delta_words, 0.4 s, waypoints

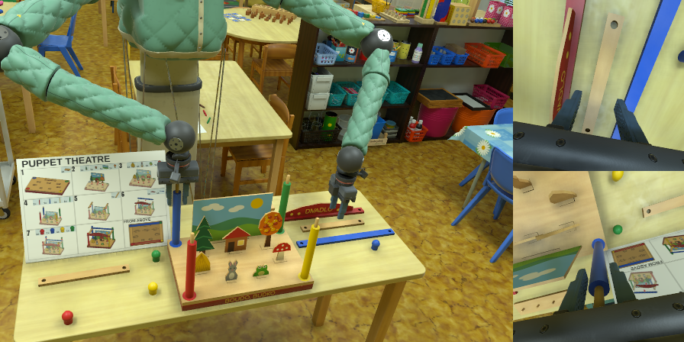R -142 806 1096, 0 100 0, -96 0 -27, 34. L 387 935 1295, -1 100 0, 31 0 -95, 50. Camera 1006, 6 53 85, 99 -11 0

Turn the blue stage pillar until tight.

R left 1 ccw 50 L right 0
